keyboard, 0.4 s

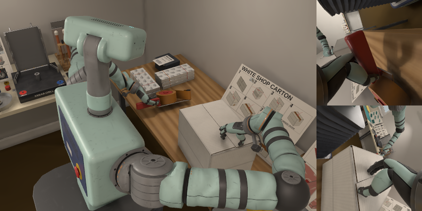R 269 771 735, 12 97 23, -84 -3 55, 49, tips 12 9 104, 17 71 105, 3 72 105. L -15 932 1163, 78 53 33, -36 -3 93, 13, tips 20 -25 104, 13 -53 105, 3 -49 104. Base. Camera 997, 0 64 77, 100 0 0

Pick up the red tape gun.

R> f1 s1 z2 L> d24 r90 s21 i15 e16 j3 x13 thumb -5 -1 -1 index -1 1 -1 middle 0 -1 1
